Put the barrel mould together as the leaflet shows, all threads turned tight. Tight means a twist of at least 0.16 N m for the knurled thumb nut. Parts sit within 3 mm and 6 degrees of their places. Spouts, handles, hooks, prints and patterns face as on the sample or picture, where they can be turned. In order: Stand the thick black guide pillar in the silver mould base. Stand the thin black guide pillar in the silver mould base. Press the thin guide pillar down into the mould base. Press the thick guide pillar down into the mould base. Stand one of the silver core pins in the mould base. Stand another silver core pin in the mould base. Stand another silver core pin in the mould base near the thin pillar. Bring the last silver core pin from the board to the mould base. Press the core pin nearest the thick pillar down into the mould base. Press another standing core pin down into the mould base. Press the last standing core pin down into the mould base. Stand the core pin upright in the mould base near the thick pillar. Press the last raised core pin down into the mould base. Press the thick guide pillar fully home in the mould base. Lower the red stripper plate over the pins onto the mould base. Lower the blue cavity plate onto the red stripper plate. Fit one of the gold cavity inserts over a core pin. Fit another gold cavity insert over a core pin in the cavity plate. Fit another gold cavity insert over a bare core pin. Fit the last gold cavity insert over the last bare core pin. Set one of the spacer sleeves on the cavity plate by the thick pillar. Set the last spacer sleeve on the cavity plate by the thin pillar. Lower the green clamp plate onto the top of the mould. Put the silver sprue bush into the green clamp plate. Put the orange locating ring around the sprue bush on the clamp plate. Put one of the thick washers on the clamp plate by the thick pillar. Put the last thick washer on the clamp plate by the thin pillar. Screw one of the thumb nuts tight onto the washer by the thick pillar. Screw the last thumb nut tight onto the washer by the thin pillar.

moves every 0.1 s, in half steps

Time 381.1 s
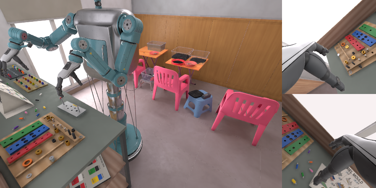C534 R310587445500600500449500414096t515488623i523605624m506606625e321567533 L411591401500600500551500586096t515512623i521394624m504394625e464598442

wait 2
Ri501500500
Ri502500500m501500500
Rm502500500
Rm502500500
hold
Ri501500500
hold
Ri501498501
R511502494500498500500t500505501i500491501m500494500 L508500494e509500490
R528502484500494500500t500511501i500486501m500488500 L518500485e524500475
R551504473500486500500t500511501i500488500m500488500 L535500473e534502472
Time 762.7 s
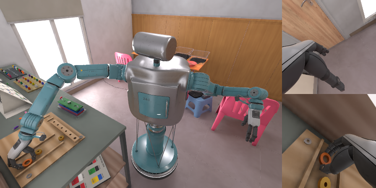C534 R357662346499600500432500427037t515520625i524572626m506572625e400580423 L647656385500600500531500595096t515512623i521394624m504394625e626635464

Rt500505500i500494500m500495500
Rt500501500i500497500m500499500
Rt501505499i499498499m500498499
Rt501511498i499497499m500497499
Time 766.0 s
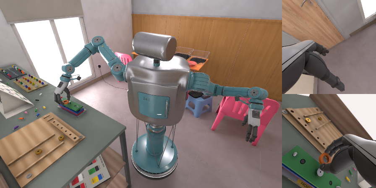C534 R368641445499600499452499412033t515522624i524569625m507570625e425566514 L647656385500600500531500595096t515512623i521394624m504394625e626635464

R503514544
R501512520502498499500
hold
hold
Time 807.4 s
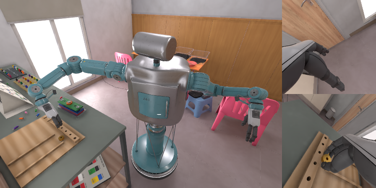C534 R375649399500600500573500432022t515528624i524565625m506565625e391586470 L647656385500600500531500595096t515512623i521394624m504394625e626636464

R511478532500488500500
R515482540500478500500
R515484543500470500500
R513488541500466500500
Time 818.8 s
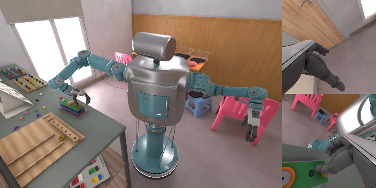C534 R397647443499600501592500540041t524516625i524572626m507572625e400584494 L647656385500600500531500595096t515512623i521394624m504394625e626636464

R501500470500476497500t492517497
R485500476499476498500t491513498
R477500488499478498500t489508498
R473500499500478500500t489503499
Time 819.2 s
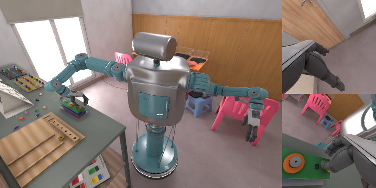C534 R394647440501600501584499554026t516531623i524572626m507572625e397587488 L647656385500600500531500595096t515512623i521394624m504394625e626636464

R473498512500478500500t491500500
R478500521498478501500t495496501
R487500529498478501500t502492502
R494500531500478500500t504492502
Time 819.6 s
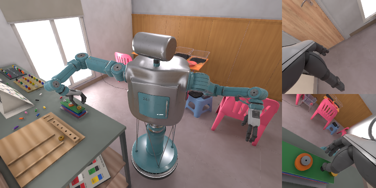C534 R390647443501600500576500565029t510528623i524572626m507572625e397587488 L647656385500600500531500595096t515512623i521394624m504394625e626636464

R491500526500478500500t505493501
R483500517500478500500
R480500498500480500500
R483500480500480500500
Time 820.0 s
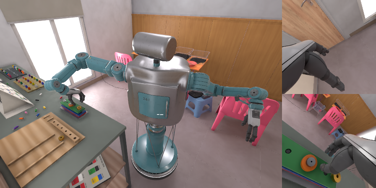C534 R386647446501600500563500578036t515521624i524572626m507572625e397586489 L647656385500600500531500595096t515512623i521394624m504394625e626636464

R494500471500478500500
R501500470501478502500e487504469
R509500474501480502500e491498476
R516502479500482500500e494496484
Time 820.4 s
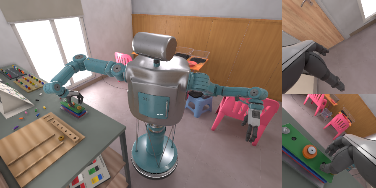C534 R387647440500600501550499587036t515521624i524572626m507572625e395588483 L647656385500600500531500595096t515512623i521394624m504394625e626636464

R513500487499488498500
hold
hold
hold
R506500495t500505500i500494500m500495500
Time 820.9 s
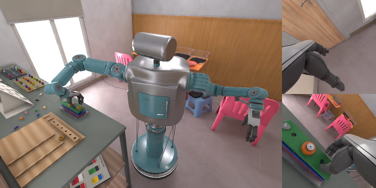C534 R388647439501600500547499588036t515521624i524572626m507572625e394588482 L647656385500600500531500595096t515512623i521394624m504394625e626636464

R513502487
R516502484500502500500t500505500i500494500m500495500
R516500484500508500500t500504500m500496500
R514500486500518500500t500508499i499495499m500496499
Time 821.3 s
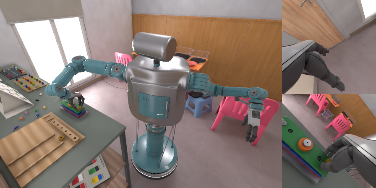C534 R391647437501600500548499588026t515526624i524566626m507567625e393589480 L647656385500600500531500595096t515512623i521394624m504394625e626636464

R514500486500532500500t501518495i498490497m499492497
R512500490500564500500t500524491i498487495m499489495
R511500494500594500500t496499500i501503500m500499500
R506500495500610500500t495498501i501507502
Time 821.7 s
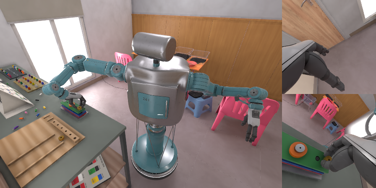C534 R393648435500600501581499558016t517531623i523558623m507567625e394587482 L647656385500600500531500595096t515512623i521394624m504394625e626636464

R505500496500614500500t496497501i501509502
R502500496500616500500t498499501i500503501m499497500
R500500497500616500500
R497500497498614501500t501501500
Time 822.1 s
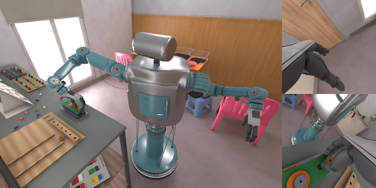C534 R394648435501600501599499489024t514528625i524566625m507567626e401576493 L647656385500600500531500595096t515512623i521394624m504394625e626636464

R496500495498606501500m499496499
R497500500500568500500m499495498
R496500501498526501500
Rm499493498
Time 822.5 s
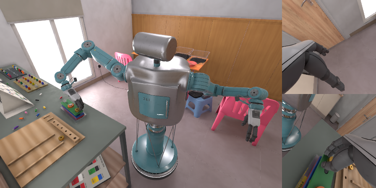C534 R395647434501600501575499434023t514529625i524565625m507568626e408570500 L647656385500600500531500595096t515512623i521394624m504394625e626636464

Rm499493498
R493500501500502503500t501502500i500498500m499495498
R493500501501514502500t501505499
R493500501501528502500t501511497i500495499m500492497
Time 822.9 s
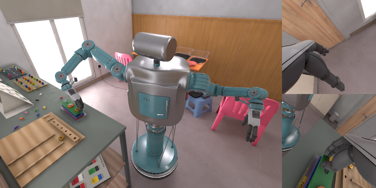C534 R395647434501600500574499432022t515530625i524564625m507569627e409569501 L647656385500600500531500595096t515512623i521394624m504394625e626636464

R494502499500542503500t500500499i500499500m500494499e525492526
R496502501500552503500t500497500m500493498e532496536
R494500502500558503500m499492498e537492535
R493502501500560503500t500497501m498491497e536488530
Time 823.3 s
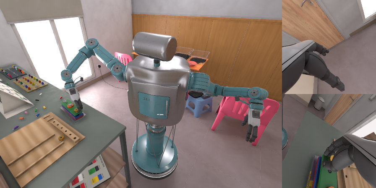C534 R395647434501600501549500413019t515532623i524562625m508569627e415567507 L647656385500600500531500595096t515512623i521394624m504394625e626636464

R493502501501560502500m498489497
R495502504500560500500m498489497
R495502504501560502500m498489497
R495502504501560502500e527448485
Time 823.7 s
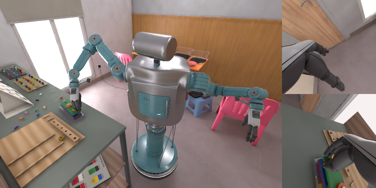C534 R395648433502600500502500400019t515530624i524563625m507565626e421560508 L647656385500600500531500595096t515512623i521394624m504394625e626636464

R493502504500558503500m498490496
R494502505500554503500
R495500504501536502500m499492497
hold
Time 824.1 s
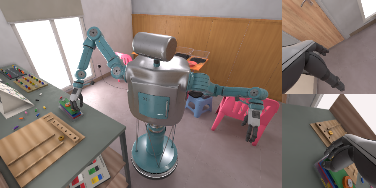C534 R394648433501600500468500405017t515530624i524563625m506561625e424547499 L647656385500600500531500595096t515512623i521394624m504394625e626636464

Rm500495498
R497500505m500497498
Rt500498500i500503500m500500499
Rt500492500i500508500m500507499
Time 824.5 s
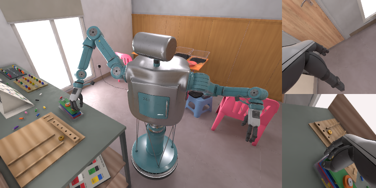C534 R394648433501600500465500406018t515529624i524564625m506561624e424547499 L647656385500600500531500595096t515512623i521394624m504394625e626636464

Ri500508500m500508500
Rm500509500
Rt500498500m499508501
Rm499508501
Rm499508501
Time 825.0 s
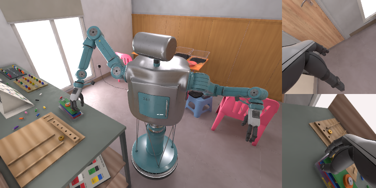C534 R395648434501600500465501406032t515522624i524571625m506567624e424547499 L647656385500600500531500595096t515512623i521394624m504394625e626636464

R494498499m500508502
R494498499500494503500m500508502
R494498499501484502500
R497500500500470500500m500504501
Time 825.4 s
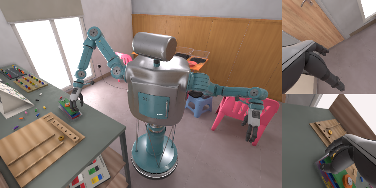C534 R394648434501600500469500405035t515522624i524571625m506574625e424549501 L647656385500600500531500595096t515512623i521394624m504394625e626636464

R498500501500440500500e486586561
R501500502500410500500m500498500
R500500500500396500500m500496500e451604520
R500500500500400500500
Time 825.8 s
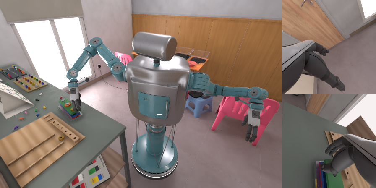C534 R394648434500600500525500403035t515522624i524571625m506574626e418569511 L647656385500600500531500595096t515512623i521394624m504394625e626636464

R500500500500436500500m500497500
R500500500500476500500
hold
hold
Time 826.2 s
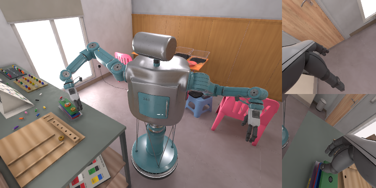C534 R394647434500600500552500415034t515522624i524571625m506571626e414575509 L647656385500600500531500595096t515512623i521394624m504394625e626636464

R500486500502496499500t500499500i500501500m500501500
R500472500500490500500
R492470496500486500500
R484476493500486500500
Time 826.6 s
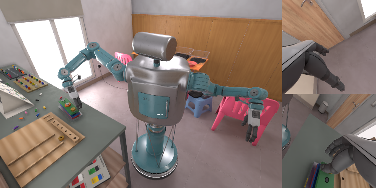C534 R393643434500600500557500418035t515522624i524572625m506572626e413575508 L647656385500600500531500595096t515512623i521394624m504394625e626636464

R474488488500486500500
R469496484501484502500
R467500486501486502500
R470500486500490500500
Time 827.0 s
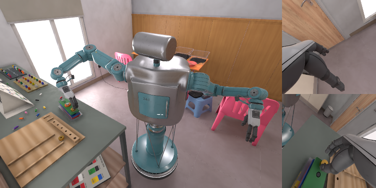C534 R387641431500600500566500425035t515522624i524572625m506572626e408578503 L647656385500600500531500595096t515512623i521394624m504394625e626636464

R482500491498494501500
hold
hold
hold
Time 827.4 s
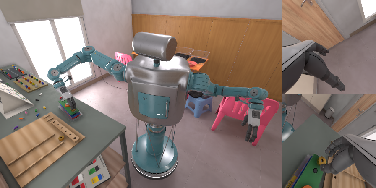C534 R385641430499600500568500426035t515522624i524572625m506572626e406579501 L647656385500600500531500595096t515512623i521394624m504394625e626636464

R500512500
R500524500
R501530502
R501526502
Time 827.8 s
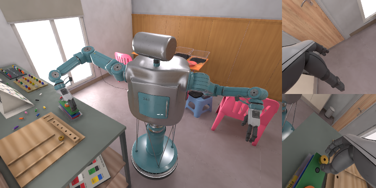C534 R385644430500600500568500426035t515522624i524572625m506572626e405579501 L647656385500600500531500595096t515512623i521394624m504394625e626636464

R500516500
R500506500
hold
hold
Rt500505500i500495500m500494500
